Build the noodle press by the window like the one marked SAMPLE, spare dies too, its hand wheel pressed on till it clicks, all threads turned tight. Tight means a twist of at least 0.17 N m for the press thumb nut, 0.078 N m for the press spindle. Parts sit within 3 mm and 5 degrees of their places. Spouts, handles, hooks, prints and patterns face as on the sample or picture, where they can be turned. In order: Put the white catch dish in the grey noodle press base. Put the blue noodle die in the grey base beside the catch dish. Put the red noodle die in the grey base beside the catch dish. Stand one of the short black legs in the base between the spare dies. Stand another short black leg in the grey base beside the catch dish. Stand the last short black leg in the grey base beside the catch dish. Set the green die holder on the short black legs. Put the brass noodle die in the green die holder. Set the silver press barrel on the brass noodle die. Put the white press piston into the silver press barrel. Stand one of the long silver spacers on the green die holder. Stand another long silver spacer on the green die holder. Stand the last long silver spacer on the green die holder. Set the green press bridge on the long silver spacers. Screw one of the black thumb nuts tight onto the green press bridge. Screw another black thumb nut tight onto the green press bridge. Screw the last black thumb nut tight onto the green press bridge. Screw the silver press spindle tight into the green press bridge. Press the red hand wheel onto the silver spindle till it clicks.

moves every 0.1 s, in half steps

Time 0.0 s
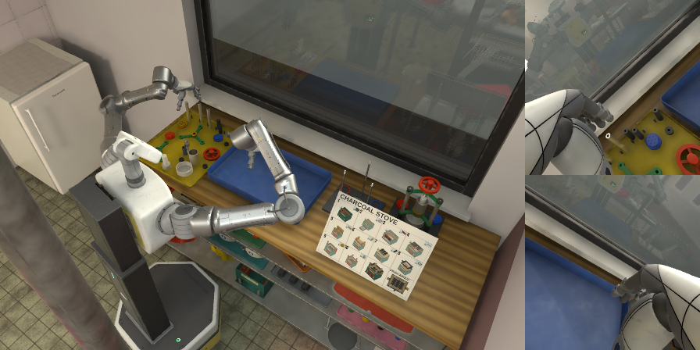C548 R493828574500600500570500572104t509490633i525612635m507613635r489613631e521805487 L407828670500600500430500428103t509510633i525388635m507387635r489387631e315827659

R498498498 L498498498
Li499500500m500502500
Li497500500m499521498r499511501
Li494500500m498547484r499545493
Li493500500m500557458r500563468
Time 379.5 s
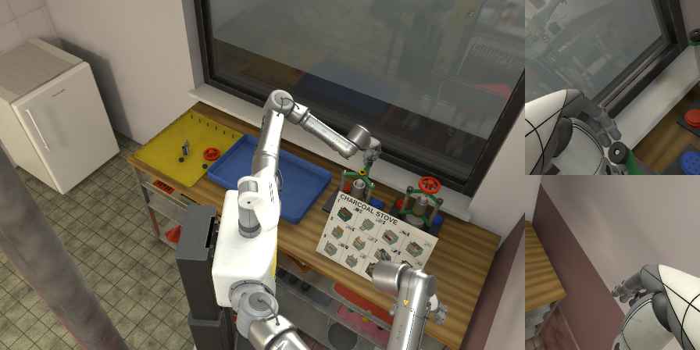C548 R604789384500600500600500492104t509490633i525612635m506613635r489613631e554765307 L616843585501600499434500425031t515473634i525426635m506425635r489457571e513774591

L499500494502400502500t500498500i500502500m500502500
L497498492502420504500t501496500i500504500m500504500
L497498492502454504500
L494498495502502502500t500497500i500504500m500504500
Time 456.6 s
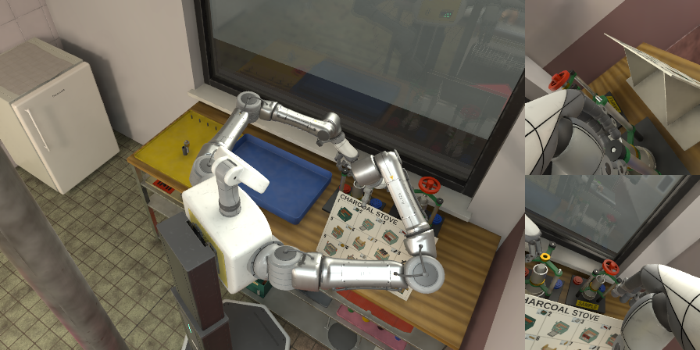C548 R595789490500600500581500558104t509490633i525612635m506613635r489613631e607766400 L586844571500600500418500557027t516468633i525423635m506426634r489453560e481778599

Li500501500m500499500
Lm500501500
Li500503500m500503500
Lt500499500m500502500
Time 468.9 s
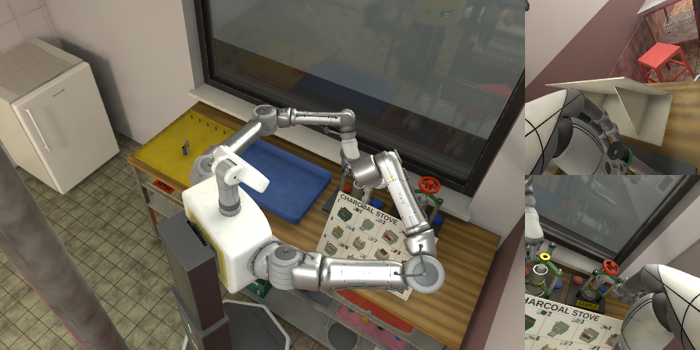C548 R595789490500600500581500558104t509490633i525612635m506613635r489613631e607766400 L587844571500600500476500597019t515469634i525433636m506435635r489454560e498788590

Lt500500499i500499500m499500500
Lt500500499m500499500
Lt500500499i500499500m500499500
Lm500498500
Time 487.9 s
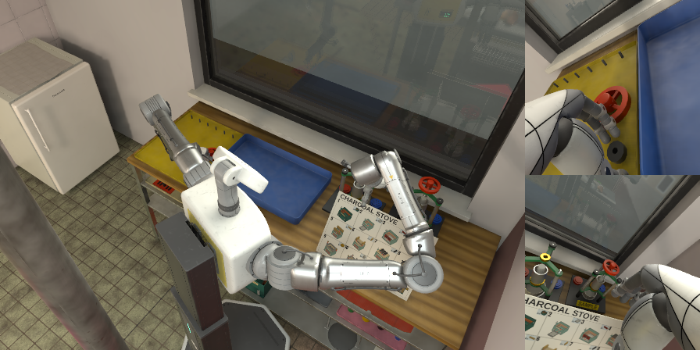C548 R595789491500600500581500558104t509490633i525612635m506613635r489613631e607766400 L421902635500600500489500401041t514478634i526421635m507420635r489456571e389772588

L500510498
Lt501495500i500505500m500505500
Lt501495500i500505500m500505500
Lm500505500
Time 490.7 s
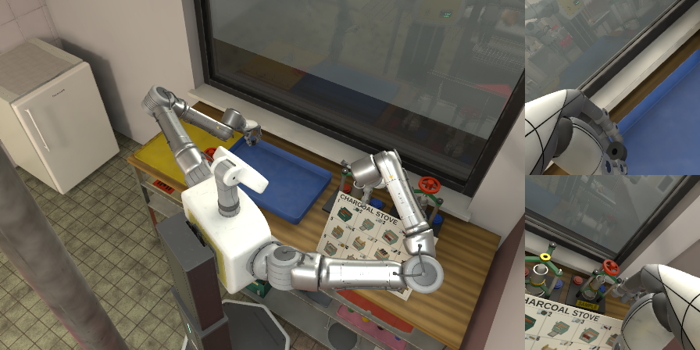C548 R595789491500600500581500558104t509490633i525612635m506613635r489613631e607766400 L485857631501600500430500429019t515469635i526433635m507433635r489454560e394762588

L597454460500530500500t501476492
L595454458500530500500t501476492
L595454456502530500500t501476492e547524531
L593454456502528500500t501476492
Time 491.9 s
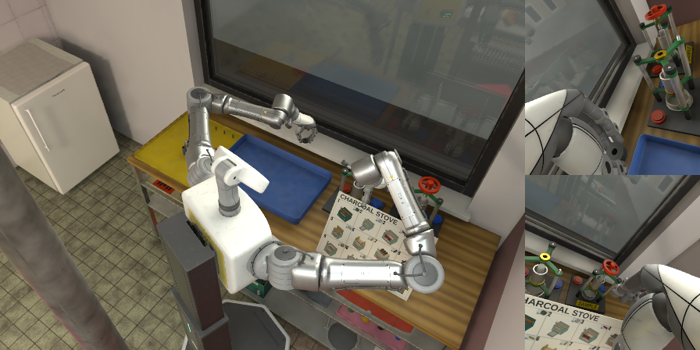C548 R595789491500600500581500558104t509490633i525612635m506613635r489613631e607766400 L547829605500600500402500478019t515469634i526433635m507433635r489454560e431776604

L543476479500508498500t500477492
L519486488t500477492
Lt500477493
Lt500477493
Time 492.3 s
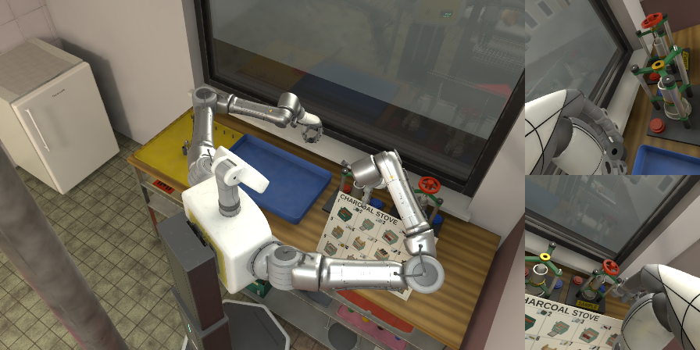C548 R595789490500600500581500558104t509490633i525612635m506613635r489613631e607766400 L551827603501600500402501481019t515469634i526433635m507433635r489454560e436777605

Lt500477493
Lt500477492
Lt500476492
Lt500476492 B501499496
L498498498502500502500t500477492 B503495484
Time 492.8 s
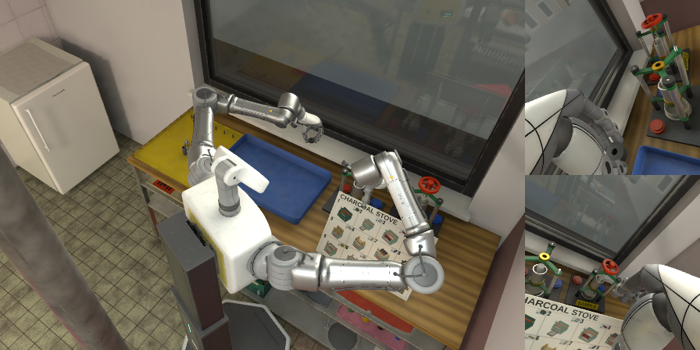C548 R595789490500600500582500558104t509490633i525612635m506613635r489613631e607766399 L552827603501600500402501481019t515469634i526433635m507433635r489454560e437777605

Lt500477492 B505490467
Lt500477493 B508485451
Lt500477493 B510482439
L503496492500500500500t500477493 B511479433
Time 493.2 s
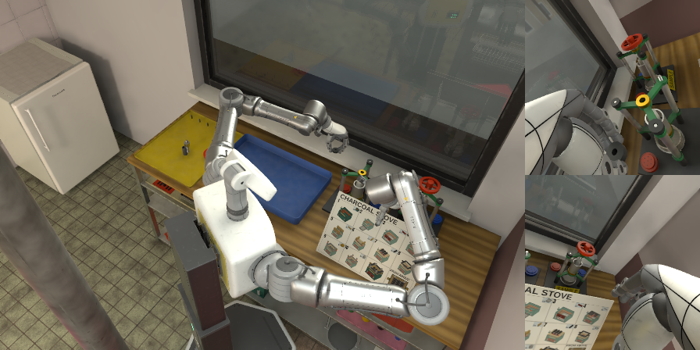C548 R607789465500600500589500545104t509490633i525612635m506613635r489613631e605766377 L582827583500600500400500497019t515469634i526433635m507433635r489454560e464777604

Lt500477493 B510479433
Lt499476493 B509481438
Lt499476493 B508485447
L494498501t499476492 B506489462
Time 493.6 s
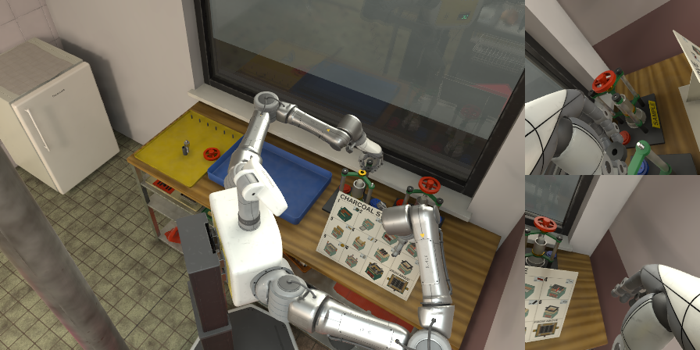C548 R615789435500600500596500529104t509490633i525612635m506613635r489613631e598766349 L610827556500600500401500514019t515469635i526434635m507433635r489454560e499777597

Lt499476492 B503494480
Lt499476492m499511495
Lt499477492
Lt499477492
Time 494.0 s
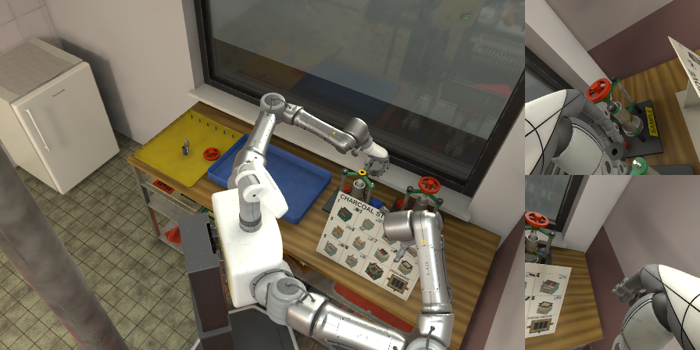C548 R615789433500600500596500527104t509490633i525612635m506613635r489613631e595766343 L612827553500600500401500516019t515469634i526434635m507434635r489454560e506777594

Lt499477492
Lt499477493
Lt499477493
Lt499477493
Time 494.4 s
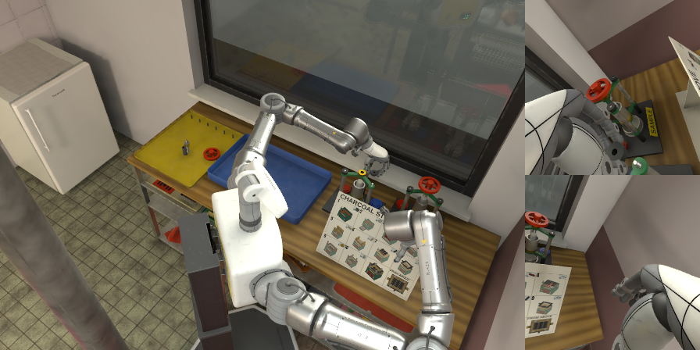C548 R615789432500600500596500527104t509490633i525612635m506613635r489613631e596766343 L613827553500600500401500516019t515469634i526434635m507434635r489454560e506777594

Lt499477493
Lt499477493
Lt499477493
L498502498t499476493
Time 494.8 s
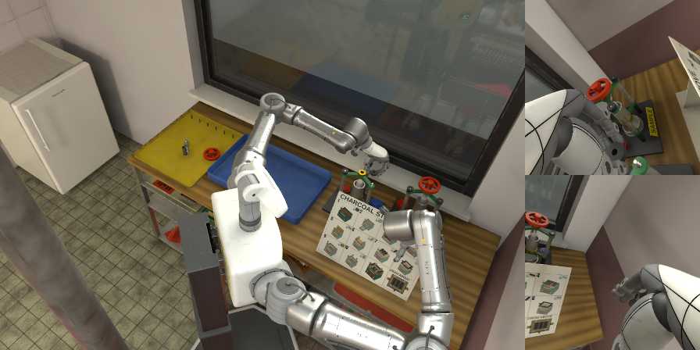C548 R615789433500600500596500527104t509490633i525612635m506613635r489613631e596766343 L612827553500600500401500516019t515469634i526434635m507434635r489454560e506777594

L502520498t498477493
L504540498t498477493
L502548498t498477493
L500540496500502500500t498476493
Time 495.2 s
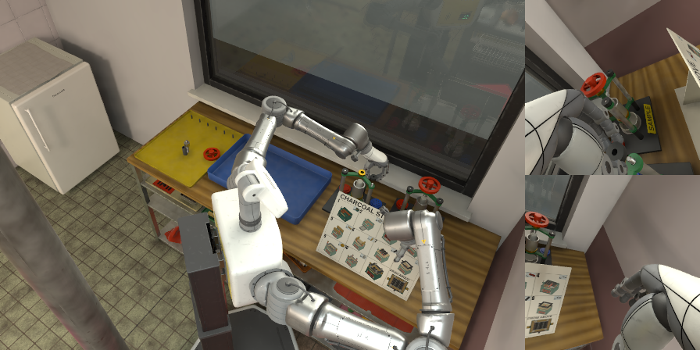C548 R615789432500600500596500527104t509490633i525612635m506613635r489613631e596766343 L613834553500600500401500516019t515469635i526434635m507434635r489454560e507781594

L498522498t498476493
Lt498476493
Lt498477492
Lt498477492
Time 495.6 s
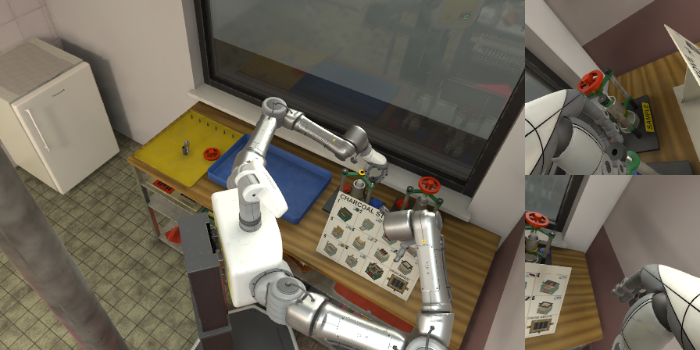C548 R615789432500600500596500527104t509490633i525612635m506613635r489613631e596766343 L613837553500600500401500516019t515469635i526434635m507434635r489454560e507782594

L498500498t498477492
L500504496500500502500t498477493
L500508496498500504500t498477493
L500510496t498477493
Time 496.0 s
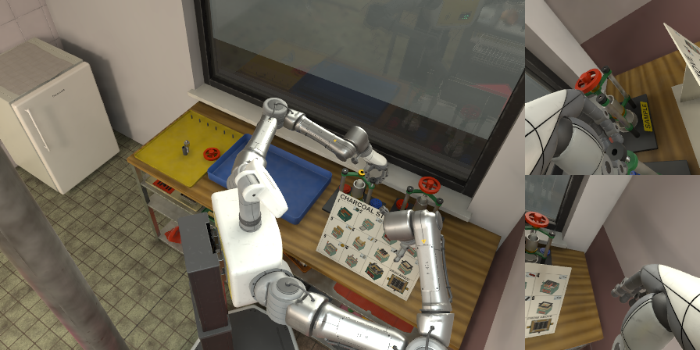C548 R615789432500600500596500527104t509490633i525612635m506613635r489613631e596766343 L614839553498600498401499516019t515469635i526434635m507434635r489454560e508783594

L498510496t498477493
L498510498t497477493
L498512498t497477493
L498512498t497477493
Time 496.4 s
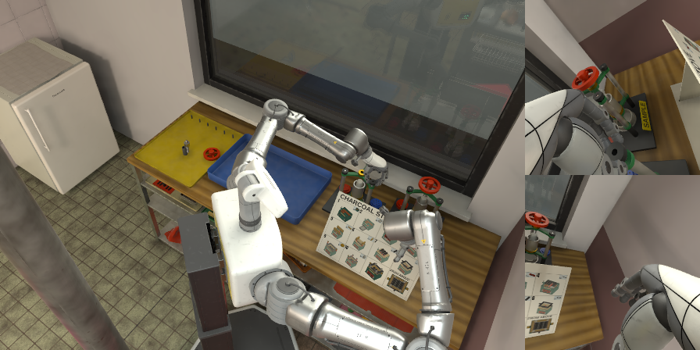C548 R615789432500600500596500527104t509490633i525612635m506613635r489613631e596766343 L614842552498600498401499516019t515469635i526434635m507434635r489454560e508784594

L496510498t497477493
Lt497477493
Lt497477493
L496498498t497477493
Lt497477493
Lt497478493m500510496
Lt496480494i499511496m500509496
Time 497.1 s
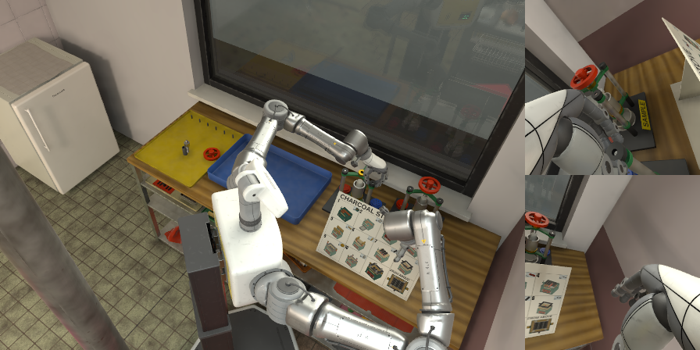C548 R615789432500600500596500527104t509490633i525612635m506613635r489613631e596766343 L614843553499600498401499516019t515469635i526434635m507434635r489454560e508785594

L496498498502504498500t497487497i499507498m500506498
L496498498502524496500t499496499i499502499m500502499
L496498498502548498500t500500499i499499500m499500500
L496500500500570500500t500500499
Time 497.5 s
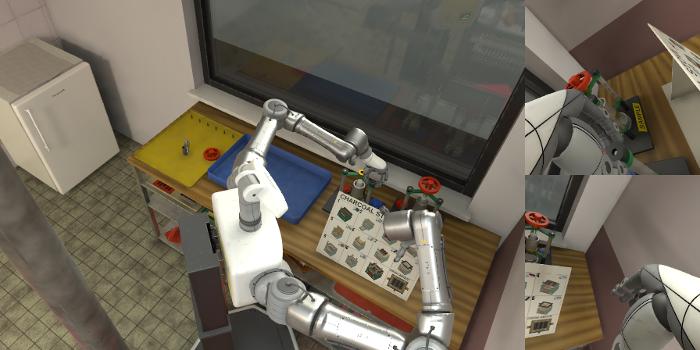C548 R615789432500600500596500527104t509490633i525612635m506613635r489613631e596766343 L614843553500600500406500533022t515470635i526432636m507432635r489454560e508784594

L498500500500586502500m500501500
L500498500500598500500t500499500m501500500r500502505
L500498498500606500500t501493499i500504499m500503499r500503510
L498498498498610500500t501488497i499507498m500505498r500502506
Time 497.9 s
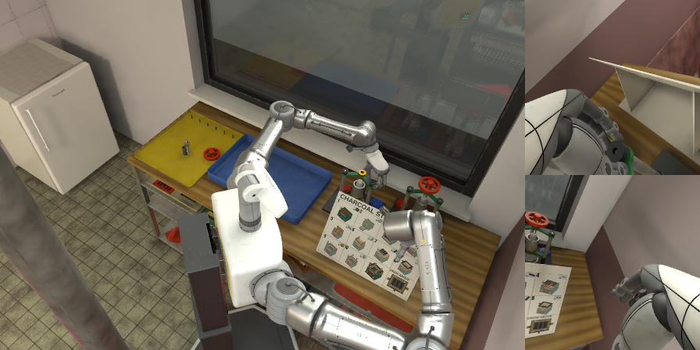C548 R615789432500600500596500527104t509490633i525612635m506613635r489613631e596766343 L614843553500600501440500580023t515470634i526431636m507432635r489455563e518786591

L498498498498610502500t501485496i499509497m500507497r500499499
L498498498500610502500t501486497r500500497e612514436
L496498496502608502500t501489497i499507498m500505498r500500498
L496496498502592502500t500496499i499503499m500502499r500500501
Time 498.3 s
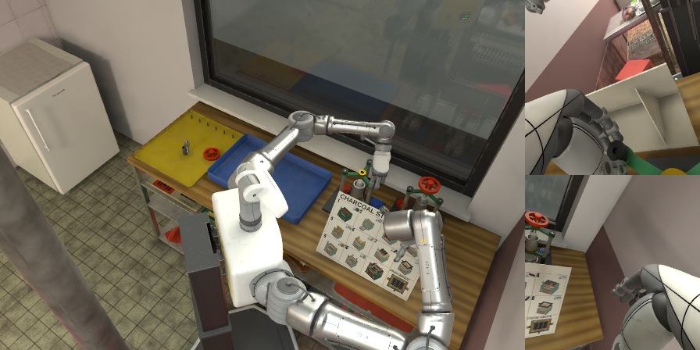C548 R615789432500600500596500527104t509490633i525612635m506613635r489613631e596766343 L614843552501600499524501597020t515468634i526432635m507433635r489456565e537789580

L496496500502568502500t500500499i500499500m500499500r500500502
L496498500502524502500t500501500
L496498500504478500500i500499500m500499500
L496498502504436500500t500501500i500499500m500498500e460496534
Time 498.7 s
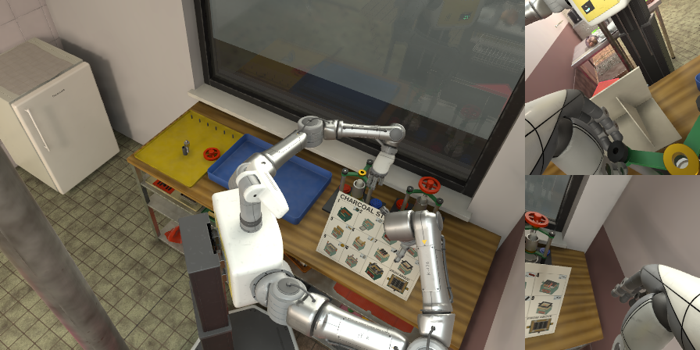C548 R615789432500600500596500527104t509490633i525612635m506613635r489613631e596766343 L614843552500600499544501590023t515471634i526430635m507432635r489456567e542790575

L496498502502410500500t500501500i500497500m500497500
L496498502500398500500t500503500i500496500m500496500
L496496502498396500500t500502500i500496500m500496500r500500501e410490552
L498498502498396498500t500501500r500500503
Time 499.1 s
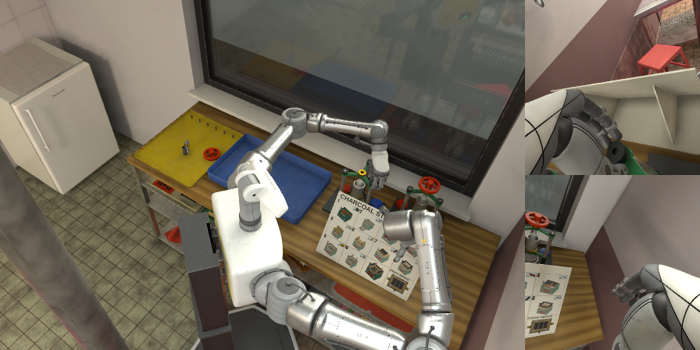C548 R615789432500600500596500527104t509490633i525612635m506613635r489613631e595766343 L614843553499600501477499597030t515473634i526426635m507428635r489456567e526788587

L498498500500396498500e421468538
L496500500500398498500i499500500m500499500r500500503
L496496498500402498500
L496496496498406498500e462506514
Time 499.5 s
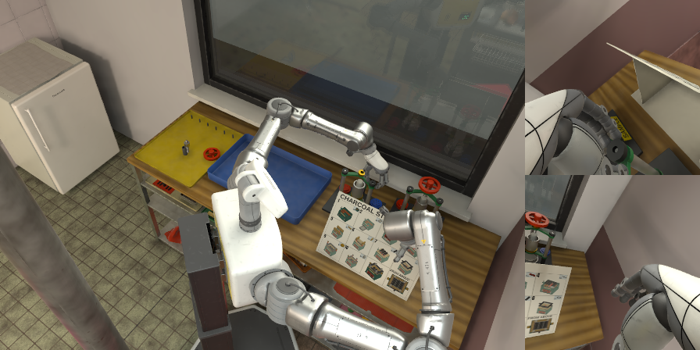C548 R615789432500600500596500527104t509490633i525612635m506613635r489613631e596766343 L614843553498600501418498557031t515473634i525425635m507426635r489456571e511781593

Re502502502 L497498494498406496500e479536506
L498500496500404496500
L498498496500400498500
L498498498500398498500
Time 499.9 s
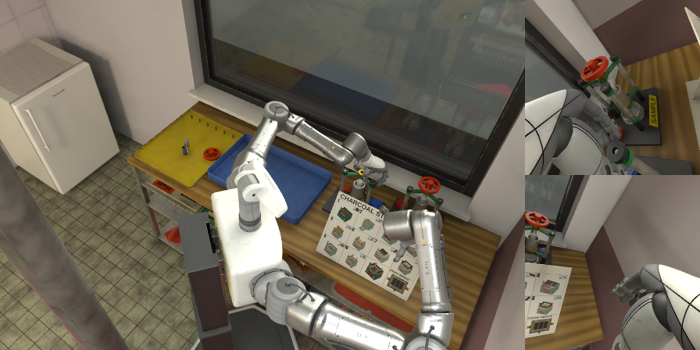C548 R615789433500600500596500527104t509490633i525612635m506613635r489613631e596766343 L613843553498600499400498491031t515473634i525425635m507426635r489456571e510788593

L500498496502396498500
L500496496502404498500t500497500i500503500m500502500
L500496496504424498500t501496500i500505500m500504500
L498496498504458500500t501496500i500505500
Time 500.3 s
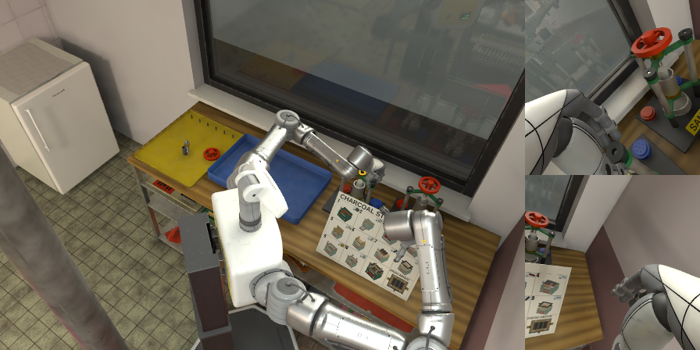C548 R615789432500600500596500527104t509490633i525612635m506613635r489613631e596766343 L614843553500600499427499432027t515471634i525428635m507428635r489456571e521795588

L498496500502504500500t500499500i500504500m500504500
L498496500500548500500t500498500i500501500m499500500e468482517
L496498502500580500500t500493498i500502499m500502499r500500498
L496498502500596500500t501487496i499505498m500504498r500500497
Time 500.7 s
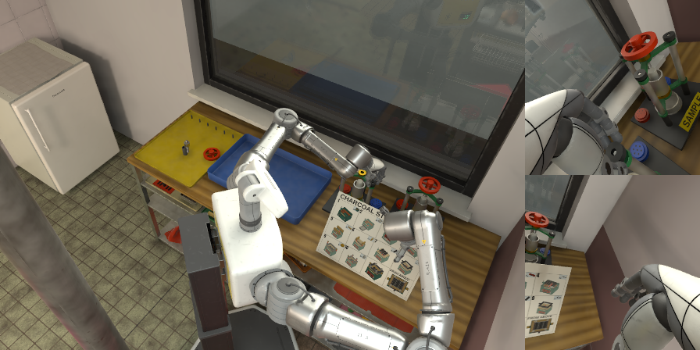C548 R615789432500600500596500527104t509490633i525612635m506613635r489613631e596766343 L614843552499600500412499453023t515469634i525431635m506430635r489456571e516792591

L498498502498602498500t501487496r500500497
L500496502498602498500t501488497i499507498m500506498r500500497
L500496500498600498500t500488497r500500497
L500496500498596498500t500489497r500500497
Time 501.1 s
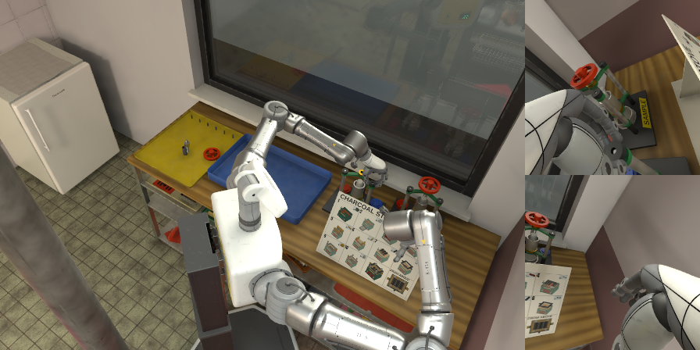C548 R615789432500600500596500527104t509490633i525612635m506613635r489613631e596766343 L614843553498600501403498524020t516468633i525431635m507431634r489456566e508786594

L502496502498594498500t500488497r500499497
L502496500498594500500t500488497r500499497
L500496498498598500500t500488497r500499497
L500496498498602500500t500488497r500499497
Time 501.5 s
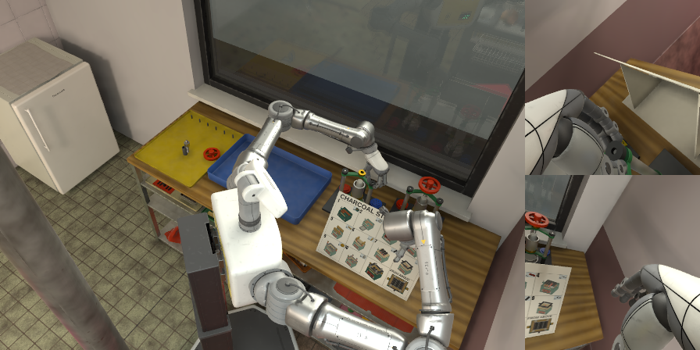C548 R615789432500600500596500527104t509490633i525612635m506613635r489613631e596766343 L614843553499600501441499580020t516468634i526431635m507431634r489455563e516785591

L500496498498604500500t500488497
L500496496500604500500t500488497r500499499e605516445
L500496496500604500500t500488497
L500496496500602500500t500491498i499505499m500504499
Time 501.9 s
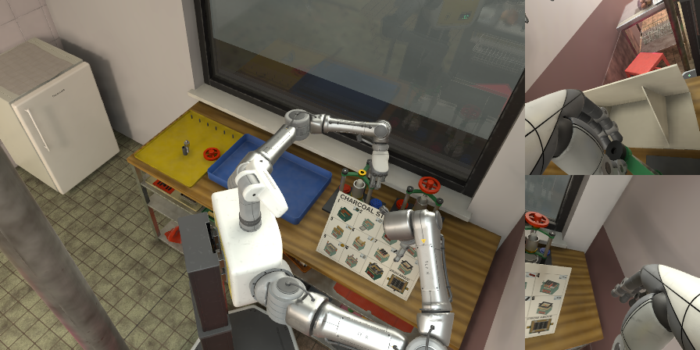C548 R615789433500600500596500527104t509490633i525612635m506613635r489613631e596766343 L614843553500600500502500600020t516468634i526431635m507431634r489454561e534789582

L498496496500584502500t500497499i500502499m500501499
L498496496502560502500t500501500i500500499m500500499
L498496496502534502500i500499500m500499500
Lt500501500m500499500
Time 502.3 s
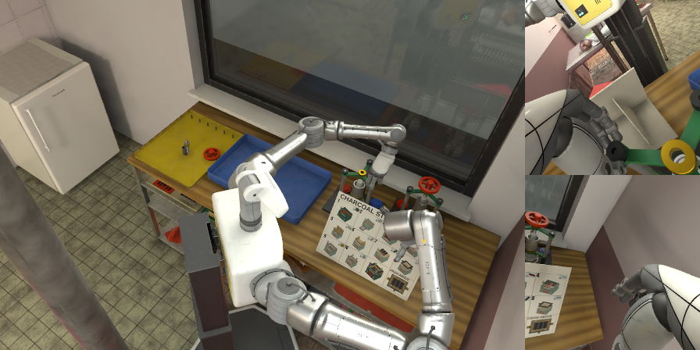C548 R615789432500600500596500527104t509490633i525612635m506613635r489613631e596766343 L614843553500600499554501584023t515469634i526430635m507430634r489454561e545790573

Li500499500
Lt500501500i500498500m500498500
L498498498500496500500t500501499m500498500
L498498498500480500500e495496506
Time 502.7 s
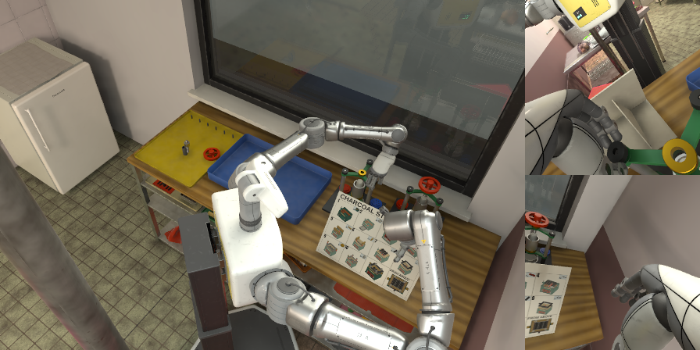C548 R615789432500600500596500527104t509490633i525612635m506613635r489613631e596766343 L614843552499600499554501584027t515471634i526428635m507428634r489454561e545790573

L496498500502458500500
L496498500502430500500
L496498502500408498500i500499500r500501501
L496498502498398498500t500500501r500501502e413494557
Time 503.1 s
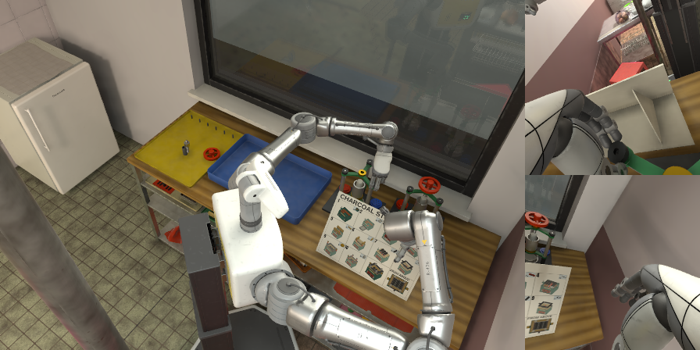C548 R615789432500600500596500527104t509490633i525612635m506613635r489613631e596766343 L614843552499600501511499599028t515472633i526428635m507427634r489454561e535790581

L496496502498396498500
L496498500498396498500m500499500r500501503
L496498498500398498500t500501500i500499500r500501505
L496498498500402498500m500499501r500501506e437470525
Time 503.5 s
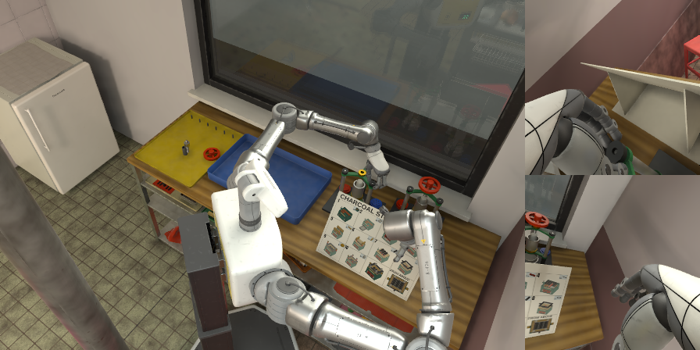C548 R615789432500600500596500527104t509490633i525612635m506613635r489613631e596766343 L614843553498600501440498580029t515472634i526427635m507427634r489456565e516785591

L496498498500404498500r500501506
L496498496498406496500e466512512
L497496494498406496500
L498498496500404498500r500500501
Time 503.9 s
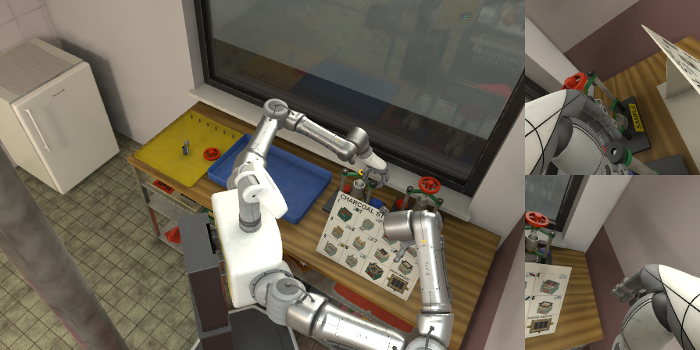C548 R615789432500600500596500527104t509490633i525612635m506613635r489613631e596767343 L613843552498600499403499524030t515473634i526426635m507426635r489457571e508785594

L498498496502400498500
L498498496502398498500
L498498496502396498500t500501500i500499500m500501500
L500496498502410498500t500497501i500503501m500504500
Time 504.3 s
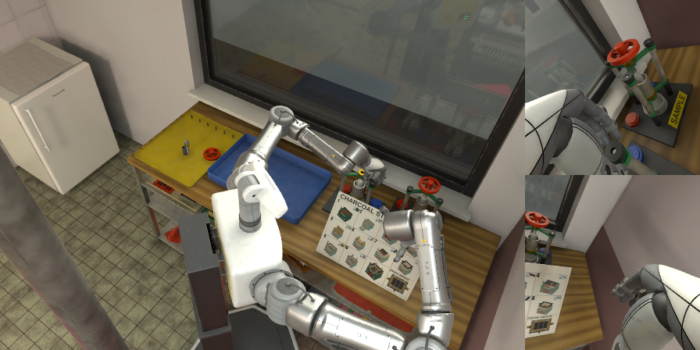C548 R615789432500600500596500527104t509490633i525612635m506613635r489613631e596767343 L613843552499600499412499453030t515473634i526426635m507426635r489457571e516792591

L498496498502430500500m500505500
L498496498502468500500t501496500i500505500m500505500
L498498498502514500500i500502499m500502499
L496498500502556500500t500494498i499503499m500504498r500500499
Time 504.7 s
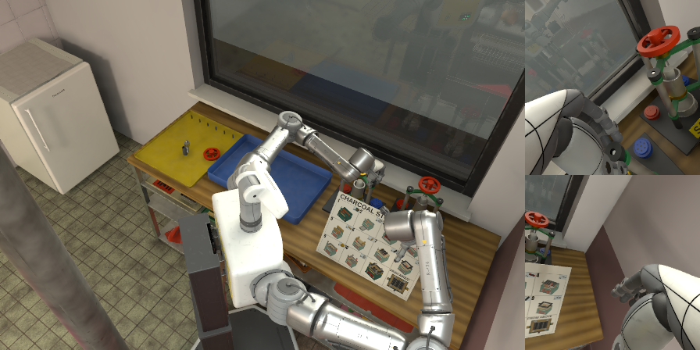C548 R615789432500600500596500527104t509490633i525612635m506613635r489613631e596766343 L614843552500600499426499433023t515469634i526430635m507429636r489457571e521795588

L496498500502584500500t501491498i499504499m499505498r500500497
L498498500500598500500t501490497m499506498
L498496500498602500500t500490497i499505498r500500497e452466519
L500496500498602498500t500489497m500507498r500500497
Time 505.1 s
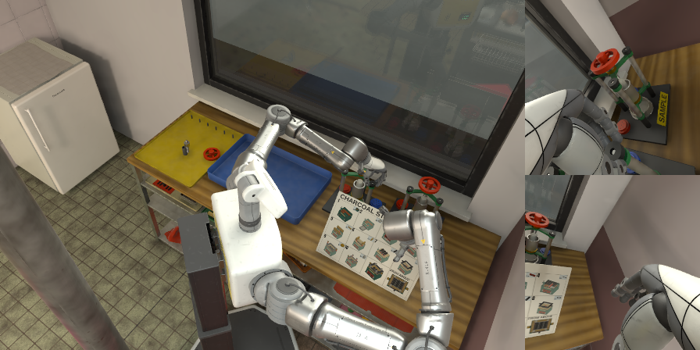C548 R615789433500600500596500527104t509490633i525612635m506613635r489613631e596766343 L613843552498600500400498493020t516467634i525431635m506430635r489457568e510790593

L500496498498600498500t500489497r500500497
L500496500498598498500t500487497i500505499r500500497
L502496500498594500500t500487497r500499497
L502496498498596500500t500487497r500499497
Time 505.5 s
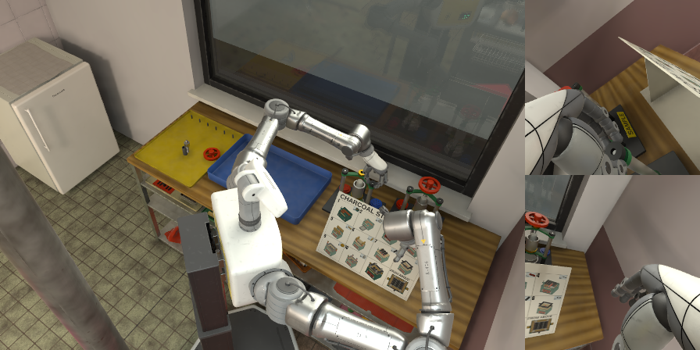C548 R615789432500600500596500527104t509490633i525612635m506613635r489613631e596766343 L613843552499600501420499559020t516468634i526432635m506431635r489456564e511784593

L502496496498600500500t500487497r500499497
L503496494498602500500t500487496r500499498
L501496494498604500500t500487496
L501496494498604500500t500487496r500498499
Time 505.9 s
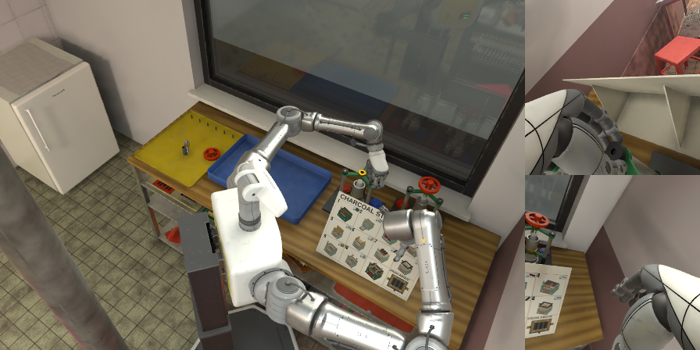C548 R615789433500600500596500527104t509490633i525612635m506613635r489613631e596766343 L613843553500600500479500598020t516468634i526432635m506431635r489455561e525789587

L501496492500604502500t500487496e606510433
L501496492500596502500t500492498i499503499m500503499r500499500e596500432
L501496492500578502500t500499500i500501500m500501500r500501501e577494440
L499496492502546502500t500501500i500499500m500499500e551500459
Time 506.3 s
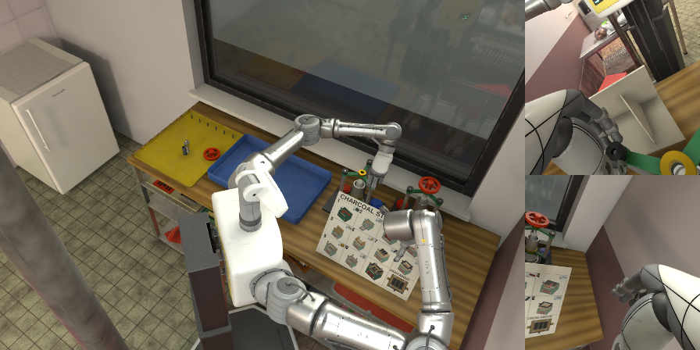C548 R615789433500600500596500527104t509490633i525612635m506613635r489613631e596766343 L614843553500600499544501590021t515469634i526432635m506431636r489454561e542790576

L499496492502500500500e511504491
L499496494502458500500i500499500m500498500e476500519
L496496500500424500500t500499500i500499500m500498500
L494498501500406500500t500501499i500497500m500496500
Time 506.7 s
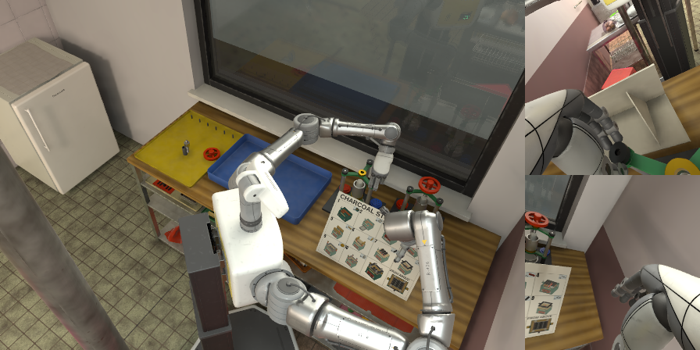C548 R615789432500600500596500527104t509490633i525612635m506613635r489613631e595766343 L614843552500600500523500597026t515472634i526431635m506429635r489454561e537790579

L494498501500398500500
L494498499498396500500e412486549
L496496498498396500500
L498498500500398498500
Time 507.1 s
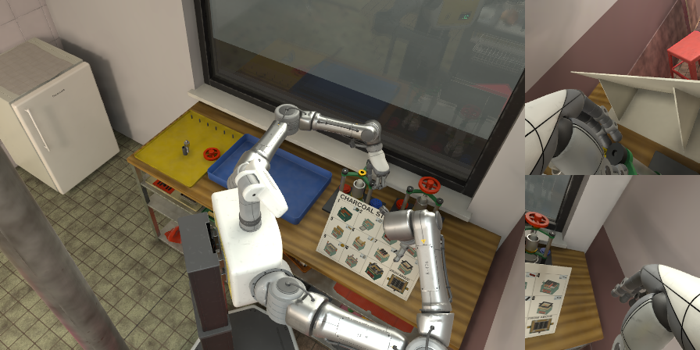C548 R615789432500600500596500527104t509490633i525612635m506613635r489613631e595766343 L614843552499600501451499587029t515473633i526428635m506426635r489454561e519786590

L498498500500402498500t500500501i500499500m500499500r500501503
L496498498498404498500i500498500r500501506
Re502502504 L496498496498408498500r500501506e471520509
L497500494500408498500r500501506
